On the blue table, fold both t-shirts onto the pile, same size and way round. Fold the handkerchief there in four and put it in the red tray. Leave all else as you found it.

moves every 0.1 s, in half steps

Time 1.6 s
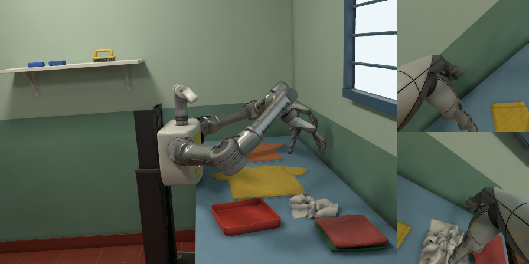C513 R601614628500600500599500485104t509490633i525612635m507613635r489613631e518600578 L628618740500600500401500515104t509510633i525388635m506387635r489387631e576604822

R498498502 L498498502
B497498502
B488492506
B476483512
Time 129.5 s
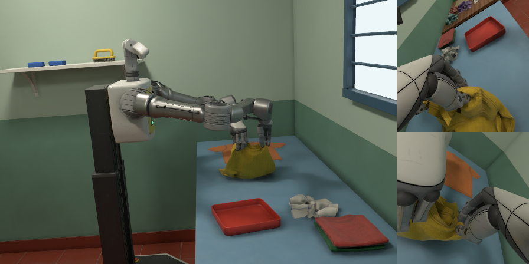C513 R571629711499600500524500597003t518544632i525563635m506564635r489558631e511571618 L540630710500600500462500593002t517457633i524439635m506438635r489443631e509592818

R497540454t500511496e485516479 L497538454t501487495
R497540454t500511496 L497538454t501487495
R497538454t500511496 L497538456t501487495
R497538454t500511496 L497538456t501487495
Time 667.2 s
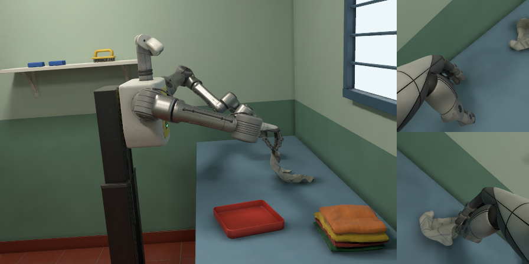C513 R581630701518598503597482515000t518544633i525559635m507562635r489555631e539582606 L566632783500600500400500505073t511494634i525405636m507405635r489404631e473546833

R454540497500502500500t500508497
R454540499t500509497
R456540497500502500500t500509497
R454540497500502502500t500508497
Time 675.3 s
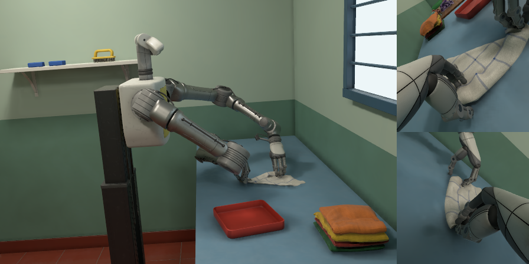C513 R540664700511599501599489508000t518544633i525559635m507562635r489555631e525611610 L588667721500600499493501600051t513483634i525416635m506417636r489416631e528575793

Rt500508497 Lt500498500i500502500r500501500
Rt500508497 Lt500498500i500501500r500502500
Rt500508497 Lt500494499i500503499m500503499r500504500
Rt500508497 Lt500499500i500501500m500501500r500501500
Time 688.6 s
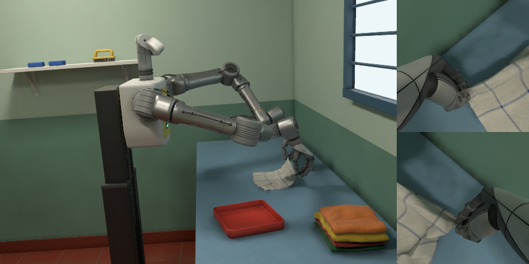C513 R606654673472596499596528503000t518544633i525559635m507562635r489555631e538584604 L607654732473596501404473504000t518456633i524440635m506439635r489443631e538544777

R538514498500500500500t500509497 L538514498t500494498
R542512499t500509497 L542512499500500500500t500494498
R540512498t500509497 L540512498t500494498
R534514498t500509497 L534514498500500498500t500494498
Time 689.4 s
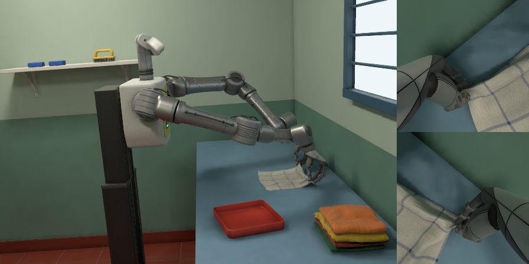C513 R620663673474597499596526504000t518544633i525559635m507562635r489555631e539587619 L620662732475597500403475503000t518456633i524440635m506439635r489443631e542555767

R498514498500500496500t500508497 L498514498t500494498e503522490
Rt500509497 Lt500494498e500514494
Rt500509497 Lt500494498
Rt500509497 Lt500494498
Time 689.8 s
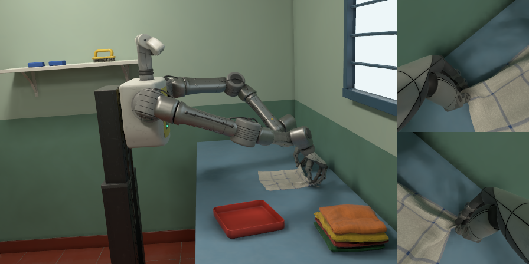C513 R621665673475597499597525504000t518544633i525559635m507562635r489555631e538588619 L621664732476597501403476503000t518456633i524440635m506439635r489443631e542556766

Rt500509497 Lt500494498
R498498500t500508497 Lt500494498
Rt500508497 Lt500494498
Rt500509497 L496496500t500494498
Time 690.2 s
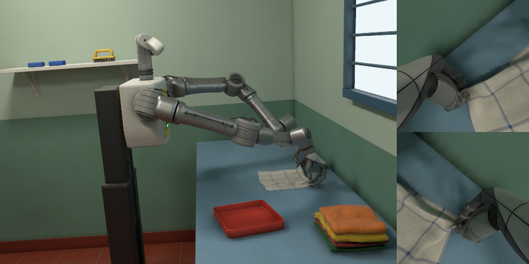C513 R621665673475597499597525504000t518544633i525559635m507562635r489555631e538588619 L621664732476597501403476503000t518456633i524440635m506439635r489443631e542556766

Rt500509497 Lt500494498
Rt500509497 Lt500494498
Rt500509497 Lt500494498
Rt500508497 Lt500494498
Rt500508497 Lt500494498
R498498498t500509497 L498500500t500494498
R500500498t500509497 L498502500t500494498
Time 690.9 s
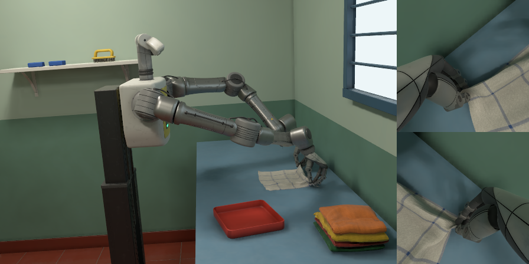C513 R621665673475597499597525504000t518544633i525559635m507562635r489555631e538588620 L621664733476597501403476503000t518456633i524440635m506439635r489443631e542557766

R500502498t500509497 L500502498t500494498
R500500498t500508497 L502502498t500494498
R500498498t499499500i500503500m500505501r500508501 Lt499503500i500496500m500495500r499492501
R500496500t496479502i500521502m500518502r500522502 L498498498t496522502i501479502m500479501r499481502
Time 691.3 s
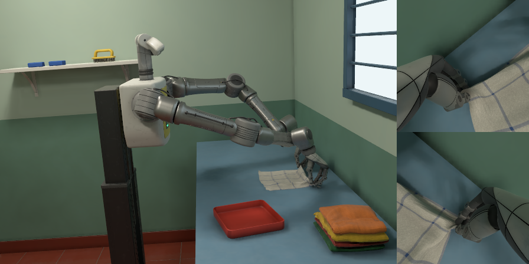C513 R622666673475597499597525504001t518544633i525559635m507562635r489557632e538588621 L622665733476597501403476503001t518456633i524439635m506438635r489442632e543558766

R500496500t494464501i501534501m500531501r500533501 L500496498t494536502i500472502m500472501r500469501
R500496498t494465500i499530500r500532499 L500496498t494534501i500471500m500471500r500468499
R500496498i499519498m500518498r500521498 L500496500i500482499
R500494498m500507499 L500496500
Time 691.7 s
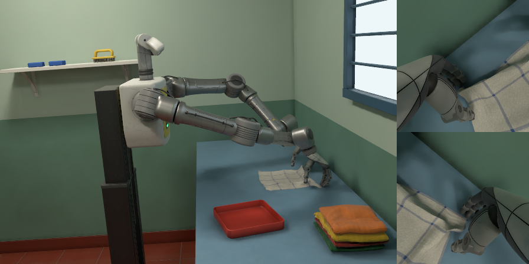C513 R623665673475597499597525504068t512509634i525593636m507593636r489593632e538588622 L623665732476597501403476503068t512491634i525408636m506407635r488407632e543558765

R500494498 L500494498
R500496498 L500494498
R500496498 L500494498
R500496498 L500496500
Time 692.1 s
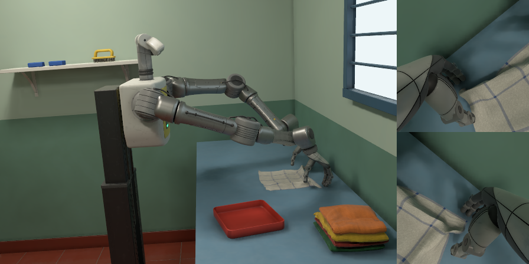C513 R624665673475597499597525504074t511506634i525596635m507596635r489596632e538588623 L624664732476597501403476503073t511494634i525405636m506404635r488404631e543558765

R500496498 L500496500
R500496498 L500496500
R498494498 L500494498
R498494498 L500494498
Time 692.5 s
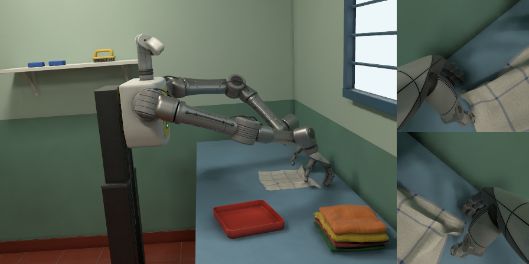C513 R625664673475597499597525504074t511506634i525596635m507596635r489596632e539587624 L624664733476597500403476503073t511494634i525405636m506404635r488404631e543559764

R496490500500500498500 L496490498500500498500
R492484502500500496500 L494484498500500496500
R490476501500500492500 L490474497500500492500
R486468503501502490500 L486468495501500490500
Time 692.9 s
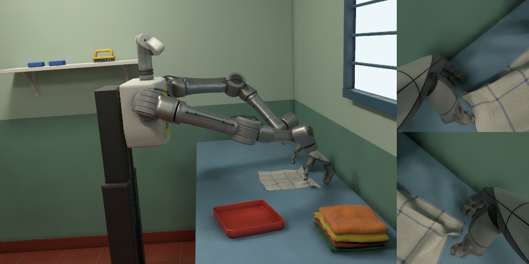C513 R624662674478598499598522504074t511506634i525596635m507596635r489596632e539587621 L624661732479598501402479503073t511494634i525405636m506404635r488404631e543556766

R482466505501500488500e502490466 L482466495501500488500
R480468507501500486500 L478470497499500488500
R480476507501500488500 L476478497499500488500
R478488507501500490500 L476488497499500490500
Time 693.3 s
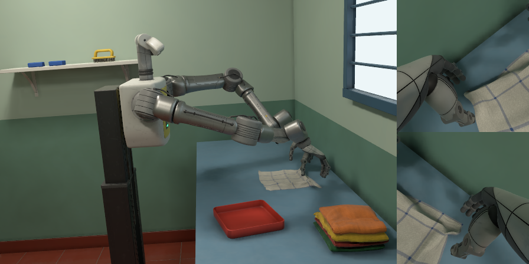C513 R621656675488599500599512503074t511506634i525596635m507596635r489596632e539585612 L621655732488599501401488503073t511494634i525405636m506404635r488404631e540551774

R476494507500500492500 L474496496498500492500e493504520
R474498504500500494500 L472498498498500494500
R470498506500500494500 L468498496500500494500
R466498506500500494500 L466498496500500494500
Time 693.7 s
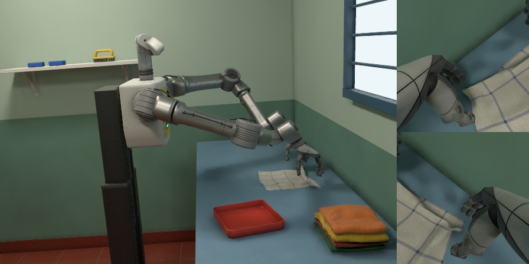C513 R616655677494600500600506503074t511506634i525596635m507596635r489596632e537587607 L616655731494600501400494503073t511494634i525405636m506404635r488404631e537551780

R464498506500500494500 L464500498498500494500
R462500506500500494500e495508486 L462500498498500496500
R459502508500500496500 L460502500498500496500
R458500505500500496500 L460500498500500494500
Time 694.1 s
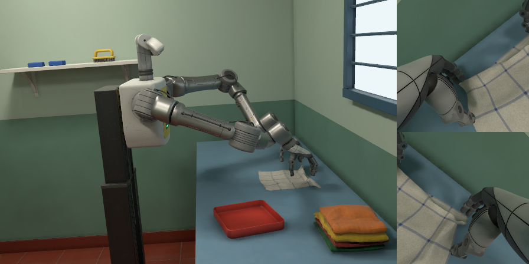C513 R609655679498600500600502503074t511506634i525596635m507596635r489596632e536589603 L609655730498600500400498503073t511494634i525405636m506404635r488404631e534553786

R458502503500500496500 L460502500500500494500
R462502504500500496500 L462502498e493508514
R470502502500500496500 L470502498500500498500e496506508
R478500503 L478502499500500498500e500506504
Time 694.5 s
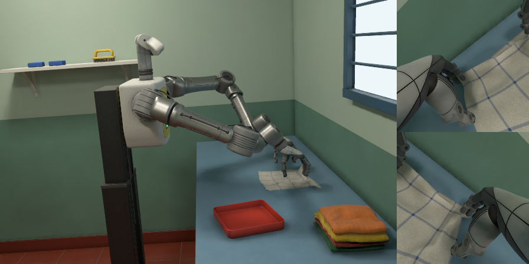C513 R601656680502600500600498503074t511506634i525596635m507596635r489596632e534592599 L602656730501600500400501503073t511494634i525405636m506404635r488404631e531555791

L486500499
hold
hold
L498498498
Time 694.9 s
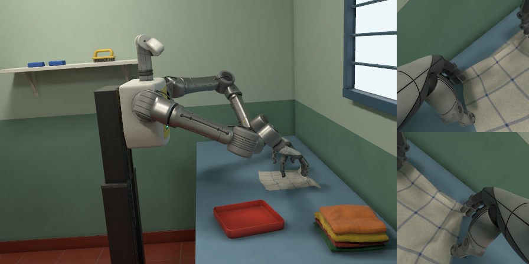C513 R600656680502600500600498503074t511506634i525596635m507596635r489596632e534593599 L600656730502600500400502503073t511494634i525405636m506404635r488404631e531555792

R496498498
hold
R498500498 L498500500
R498504500 L498504500
R498508500 L498508498
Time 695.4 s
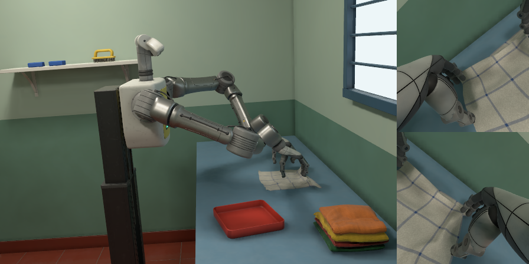C513 R600657680502600500600498503074t511506634i525596635m507596635r489596632e534593599 L600657730502600500400502503073t511494634i525405636m506404635r488404631e531556792

R498512500 L498512498
R498518500 L498516498
R496522502 L496520498
R496522502e497508512 L496524498
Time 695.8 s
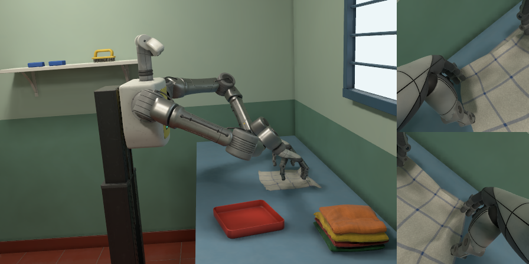C513 R600661680502600500600498503074t511506634i525596635m507596635r489596632e533596600 L600660730502600500400502503073t511494634i525405636m506404635r488404631e531559791

R498522502 L496524498
R498522502500498500500 L498522498
R496522500 L496520498
R498516500 L498514498
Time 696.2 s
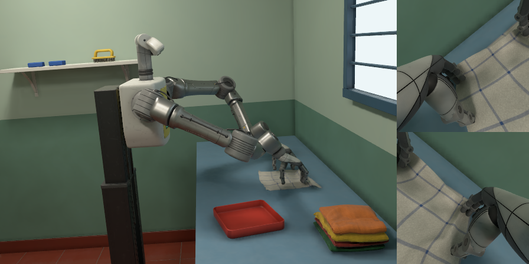C513 R600666681501600500600499504074t511506634i525596635m507596635r489596632e532597602 L600665730502600500400502503073t511494634i525405636m506404635r488404631e531563790

R498510500 L498510498
R498504500 L498506498
hold
L498498500
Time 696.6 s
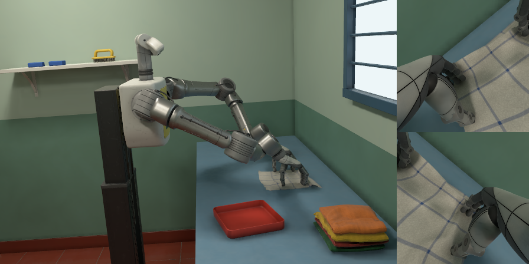C513 R600667681501600500600499504074t511506634i525596635m507596635r489596632e532598602 L600667730502600500400502503073t511494634i525405636m506404635r488404631e531565790

R498498500
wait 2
R498500498 L498502498
R498502498 L498504498500502500500
L498504500
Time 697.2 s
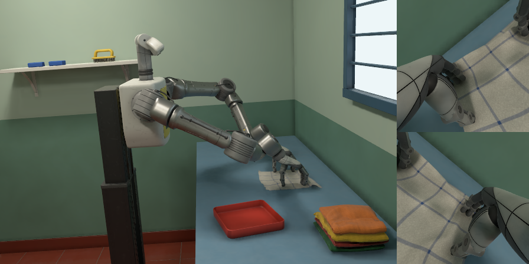C513 R600668681501600500600499504074t511506634i525596635m507596635r489596632e531599602 L600668730502600500400502504073t511494634i525405636m506404635r488404631e531566790

L498502500
R498500498 L496502500
R498504498 L496504500
R498504500
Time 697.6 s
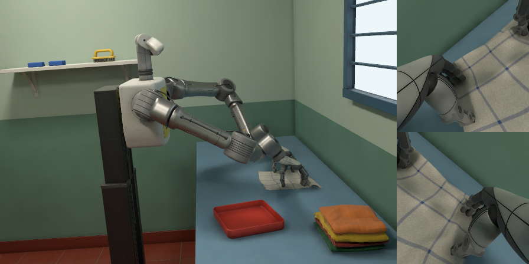C513 R600668681501600500600499504074t511506634i525596635m507596635r489596632e531599603 L600668730501600500400501504073t511494634i525405636m506404635r488404631e531566790

R498504500
R498506498
Rt500503500i500499500r500497500 Lr500502500
R498504498t501508500i500496500m500498500r500494500 Lt500495500i500502500m500502500r500506500
Rt501512500i500494500m500497500 L498506498t500491500i499505500m500503500
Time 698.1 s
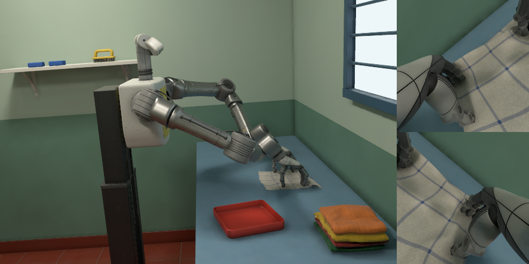C513 R600668681501600500600499504073t511506634i525595635m507596635r489593631e531599603 L600668730501600500400501504073t511494634i525405636m506404635r488406631e531566790

Rt501511500 Lt500491500
Rt500510500i500496500m500496500r500497500 L498504500t500490500i500504500m500503500r500502500
Rt500507500i500497500m500496500r500496500 Lt500490500i500503500m500503500r500502500
Rt500507500i500496500m500496500r500496500 Lt500491500i500503500m500504500r500503500
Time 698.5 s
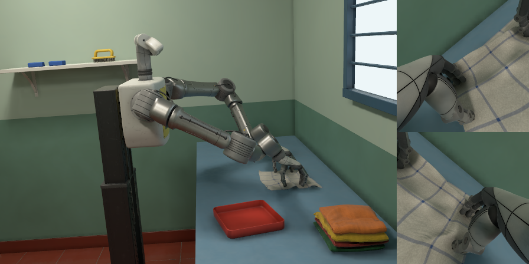C513 R600668681501600500600499504060t513515634i524589635m507592635r489589632e531599603 L600668730501600500400501504065t512490634i525410636m506407635r488410631e531566790

Rt500505500m500496500r500496500 Lt500491500i500503500r500503500
R498504498t500507500i500496500m500496500r500497500 Lt500491500i500503500m500503500r500503500
Rt500506500r500497500 L498504498t500491499i500504500m500503500r500503500
Rt500508499i500496500m500497500r500497500 Lt501491499m500503500r500503500
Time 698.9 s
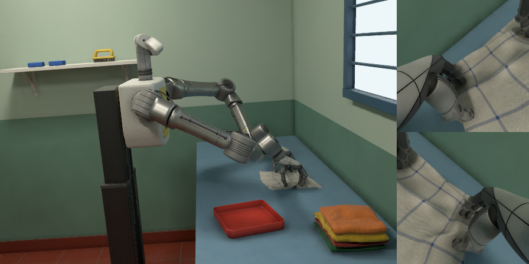C513 R599668681501600500600499504052t513518634i524585635m507587635r489584632e531599603 L600668730501600500400501504058t513486634i524413636m506411635r489414631e531566790

Rt500506499m500497500r500496500 Lt500491499i500504500m500504500r500504500
Rt500507499i500496500m500496500 L498502500t500492500i500505500m500504500r500504500
R498502498t500505500r500497500 Lt500493500m500504500r500504500
Rt500505500i500497500m500496500r500497500 L498504500t500493499i500505499m500504499r500504500
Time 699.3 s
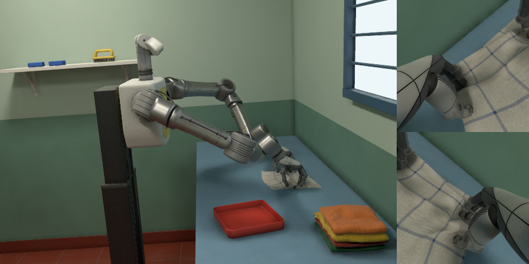C513 R600668681501600500600499504042t514524633i524581635m507584635r489580632e531599603 L600668730501600500400501504046t514479634i524418636m506416635r489418631e531566790

R498504498t500505500i500497500m500496500r500497500 Lt500493499i500505499m500504500r500504500
Rt500505500i500496500m500496500r500497500 Lt500493499m500504500r500504500
Rt500505500r500497500 Lt500494499i500503500m500503500r500503500
Rt500506499i500497499m500497499r500497500 L498504498t500495500i500502500m500503500r500503500
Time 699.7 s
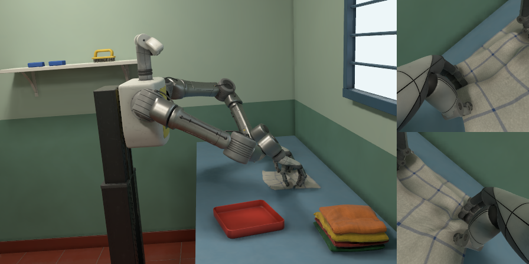C513 R600668681501600500600499504034t515527634i524577635m507579635r489577632e531599603 L600668730501600500400501504036t515474633i524423635m506420635r489423631e531566790

R498502498t500505499i500497499m500497499r500496500 Lt500495500i500502500m500503500
Rt500502500i500498500m500498500 L498506498t500496500i500503500r500502500
R498502500t499499501i500500501 Lt500495499i500503500m500503500r500503500
Rt500502500i500499500m500498500r500499500 L498504500t500494499i500503500
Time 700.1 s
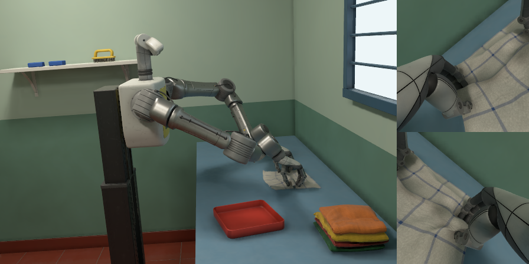C513 R599668681501600500600499504029t515531633i524574635m507577635r489573632e531599603 L600668730501600500400501504032t515472633i524426635m506423635r489426631e531566790

R500504498t500503500i500498500m500497500r500498500 Lt500494499m500502500r500503500
R498504498t500504499i500497499 Lt500496500i500502500m500502500
Rt500504499i500497500m500498500r500498500 L496504498t499497500i500502500m500502500r500502500
R498502498t500504499i500497500m500498500r500498500 Lt499498500i500502500m500502500r500502500
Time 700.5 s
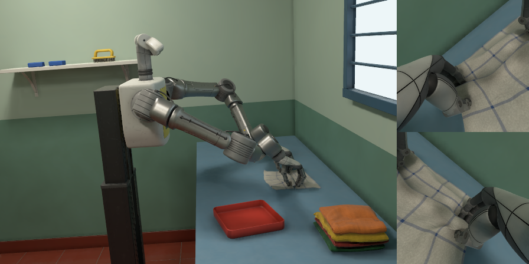C513 R600669681501600500600499504023t516534633i524572634m507574635r489571632e531599603 L600669730502600500400502504024t516467633i524428635m506426635r489429631e531566790

Rt500502500 L496506498t500497500i500503500m500503500r500502500
Rt499501500i500499500 Lt499499500i500502500r500502500
Rt499499501r500498500 L496506500t499500500i500501500m500501500r500502500
Rt499498501 Lm500501500r500502500
